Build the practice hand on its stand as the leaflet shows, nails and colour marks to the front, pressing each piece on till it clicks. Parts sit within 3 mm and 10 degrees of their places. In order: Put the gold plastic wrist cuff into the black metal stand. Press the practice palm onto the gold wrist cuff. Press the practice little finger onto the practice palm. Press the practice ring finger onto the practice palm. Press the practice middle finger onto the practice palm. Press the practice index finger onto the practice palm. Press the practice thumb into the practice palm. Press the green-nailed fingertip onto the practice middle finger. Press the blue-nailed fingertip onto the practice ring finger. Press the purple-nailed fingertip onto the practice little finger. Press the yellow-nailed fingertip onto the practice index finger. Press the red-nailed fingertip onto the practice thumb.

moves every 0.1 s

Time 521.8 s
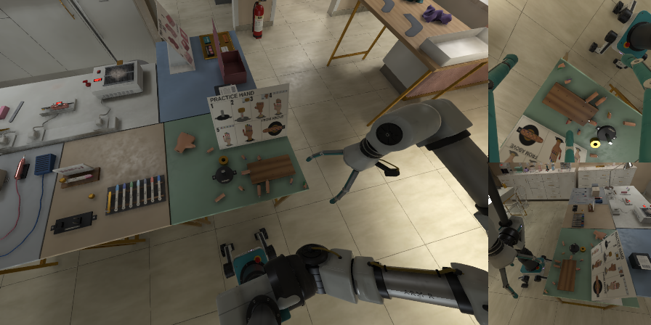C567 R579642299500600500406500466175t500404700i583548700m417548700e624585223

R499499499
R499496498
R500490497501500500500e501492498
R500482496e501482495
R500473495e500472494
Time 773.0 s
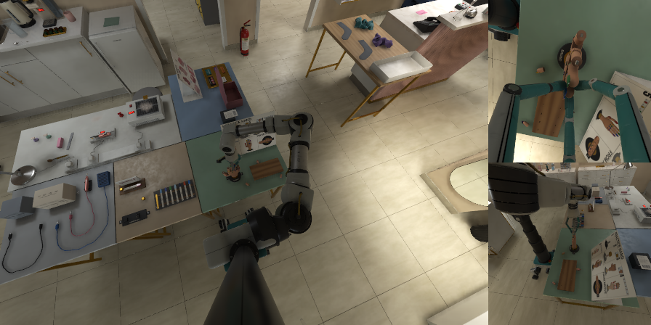C567 R482753355506600501493499600014t500487699i510507699m486507699e561649357

Rt500499500i501501500m499500500
Rt500498500i502501500m499501500
Rt500497500i502501500m498501500
Rt500496500i503502500m497502500
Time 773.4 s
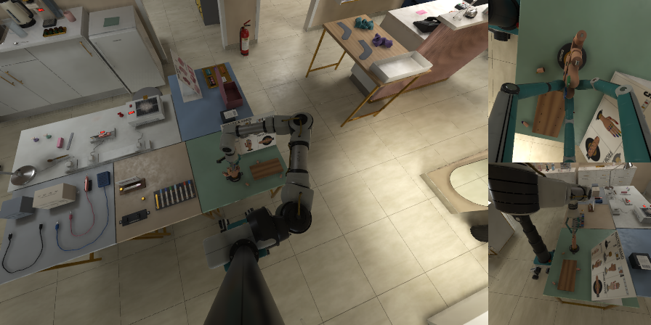C567 R482753355506600501493499600019t500484699i512508699m484508699e561649357

Rt500497500i504502500
R499498499t500497500i505502500
R499493499t500492501i508504501m495503501
R500487499
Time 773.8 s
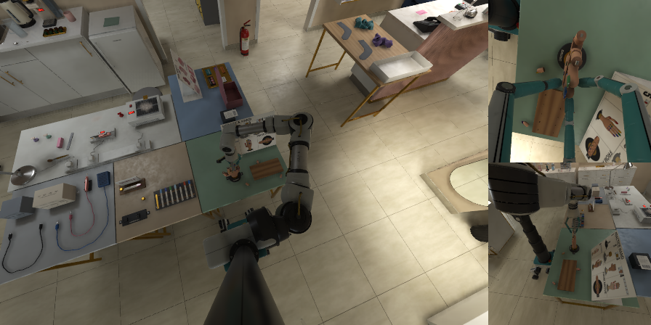C567 R482752355506600501493499600033t500477699i519512699m480511700e561649357

R506476498500501500500
R515470498500502500500m499501500
R532473497500503500500i501500500
R549483496500505501500e554490482
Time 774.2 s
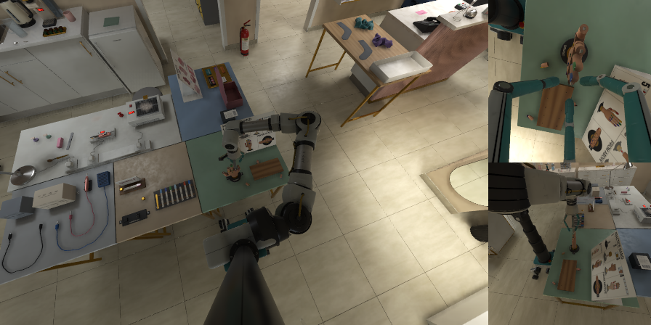C567 R488744355505600501495499600038t500475700i522513700m478512700e567645355

R563499495500506501500
R570512495500507501500
R572524495500507501500
R571531495500507500500
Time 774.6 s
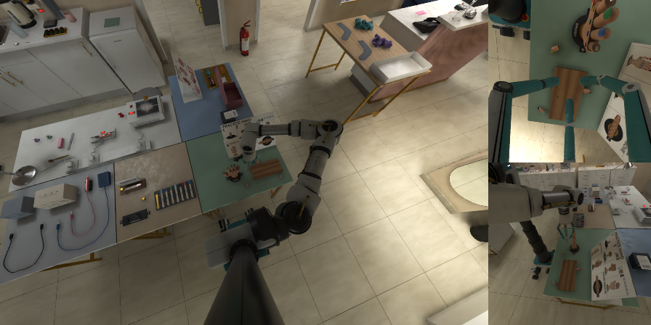C567 R510750354504600501502499600038t500475700i522513700m478512700e588647347

R569535495500507500500
R567538495500507500500
R566541495500508501500
R565542495500508501500
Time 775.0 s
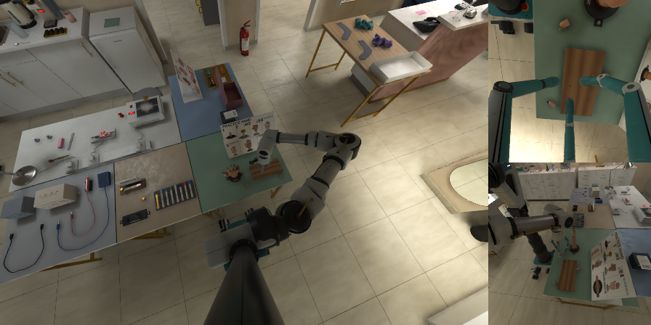C567 R531762353503600500511499599038t500475700i522513700m478512700e606654334

R564545495500508501500
R562546495500507501500
R560549495500507501500
R558550496501507500500
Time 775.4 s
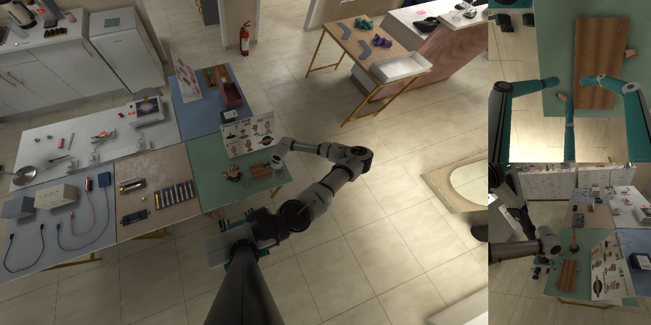C567 R551778352501600499519500598038t500475700i522513700m478512700e617658321

R555553496501507500500
R551553496501507500500
R540546497500506501500
R529535497e504512492
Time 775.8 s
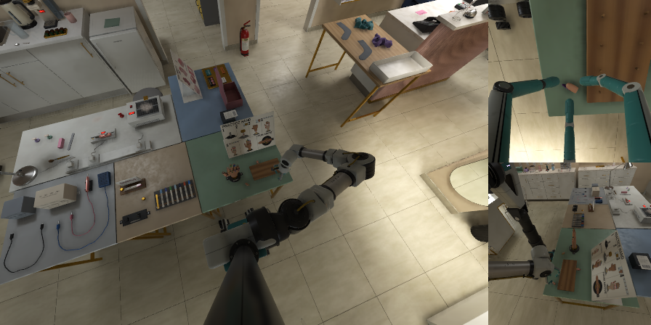C567 R566794351501600499526501597038t500475700i522513700m478512700e621662315

R516520498e503510494
R507509498501501500500e502506496
hold
hold
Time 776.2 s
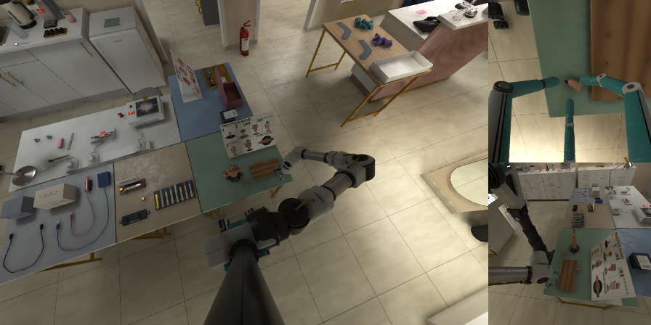C567 R569797351500600500527500596038t500475700i522513700m478512700e621663314

hold
R500505499
R501511499500499500500
R501518499
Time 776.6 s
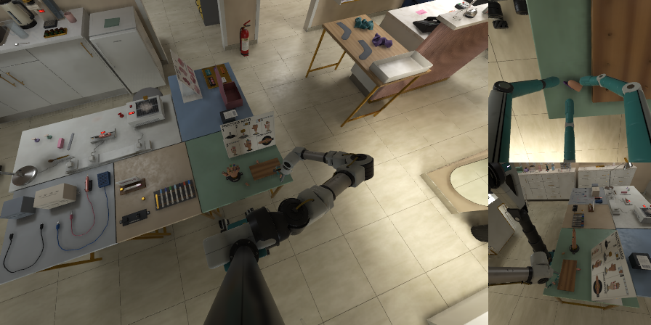C567 R569800351500600500527500596038t500475700i522513700m478512700e621664315

R500521499
R500518499
R499513499
hold
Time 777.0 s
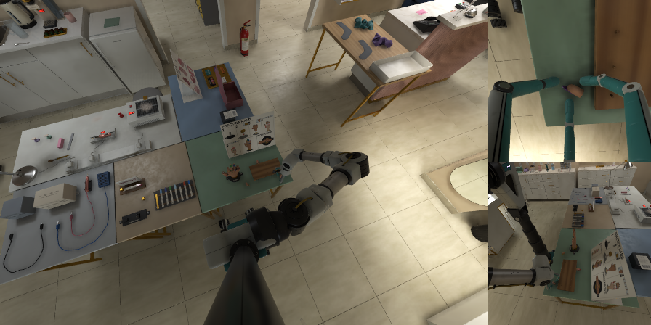C567 R569806351500600500527500596038t500475700i522513700m478512700e619666317

R499502498
hold
hold
hold
hold
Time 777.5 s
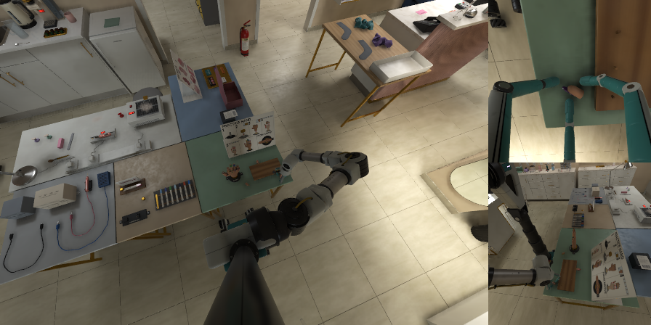C567 R569806351500600500527500596038t500475700i522513700m478512700e618666318

Ri493496501m507496501
hold
Ri493496500m508496500
Ri493496499m509495498
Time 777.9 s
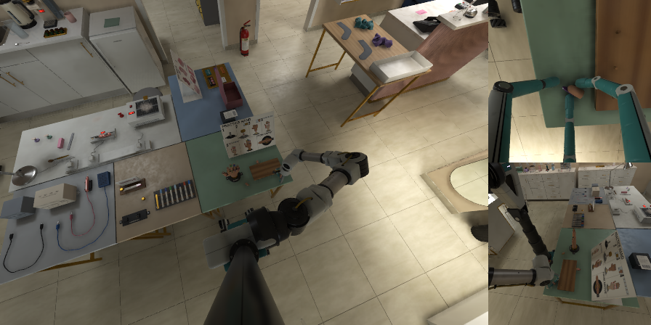C567 R569806351500600500527500596026t500475700i514508700m486508700e618666318

R499499499i494496499m508496498
Ri494497499m506497499
Ri490496498m507497499
Ri488497497m509498498
